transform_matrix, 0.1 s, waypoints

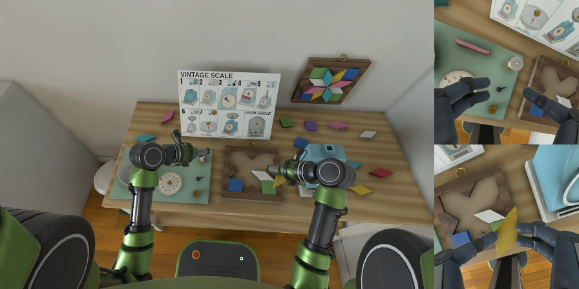R 400 -212 928, 27 0 -96, -23 -97 -6, 27, tips 0 -22 129, 12 22 131, -12 22 131. L 442 124 941, 37 -10 -92, 25 -95 20, 48, tips 0 33 130, 12 -32 131, -12 -32 131. Base. Camera 99 5 1621, 51 4 -86, 7 -100 0
right matrix: 0.936 -0.225 0.271 0.400 -0.234 -0.972 0.001 -0.212 0.263 -0.064 -0.963 0.928; gripper: 0.027; thumb: 0.000 -0.022 0.129; index: 0.012 0.022 0.131; middle: -0.012 0.022 0.131
left matrix: 0.896 0.246 0.370 0.442 0.302 -0.948 -0.101 0.124 0.326 0.202 -0.924 0.941; gripper: 0.048; thumb: 0.000 0.033 0.130; index: 0.012 -0.032 0.131; middle: -0.012 -0.032 0.131
base: 0.000 0.000 0.000

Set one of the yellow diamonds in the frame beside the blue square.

right matrix: 0.980 -0.099 0.173 0.407 -0.110 -0.993 0.053 -0.148 0.166 -0.071 -0.984 0.891; gripper: 0.012; thumb: 0.000 -0.012 0.125; index: 0.012 0.014 0.128; middle: -0.012 0.014 0.128
left matrix: 0.897 0.247 0.366 0.442 0.302 -0.948 -0.099 0.123 0.323 0.199 -0.925 0.941
base: 0.000 0.001 0.001
